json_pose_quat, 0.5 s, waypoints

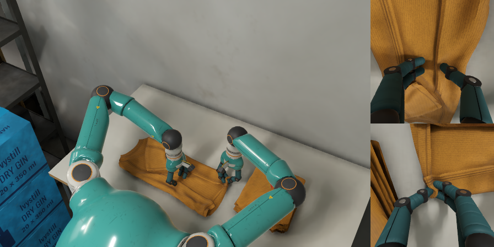R 513 -56 28, -9 9 -99, -1 100 9, 0, tips 0 -5 145, 12 10 147, -12 12 145. L 410 106 23, 6 0 -100, -100 0 -6, 30, tips 0 24 145, 12 -22 147, -12 -23 146. Camera -362 -589 1327, 55 46 -70, 60 -80 -5
{"right": {"position": [0.513, -0.056, 0.028], "rotation": [0.044, 0.007, -0.998, -0.043], "gripper": 0.000, "thumb": [0.000, -0.005, 0.145], "index": [0.012, 0.010, 0.147], "middle": [-0.012, 0.012, 0.145]}, "left": {"position": [0.410, 0.106, 0.023], "rotation": [0.020, -0.708, 0.705, -0.023], "gripper": 0.030, "thumb": [0.000, 0.024, 0.145], "index": [0.012, -0.022, 0.147], "middle": [-0.012, -0.023, 0.146]}}

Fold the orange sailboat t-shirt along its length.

{"right": {"rotation": [0.044, 0.007, -0.998, -0.042], "thumb": [0.000, 0.022, 0.127], "index": [0.012, -0.016, 0.134], "middle": [-0.012, -0.008, 0.136]}, "left": {"position": [0.423, 0.106, 0.023], "thumb": [0.000, 0.024, 0.146], "index": [0.012, -0.023, 0.147], "middle": [-0.012, -0.023, 0.147]}}
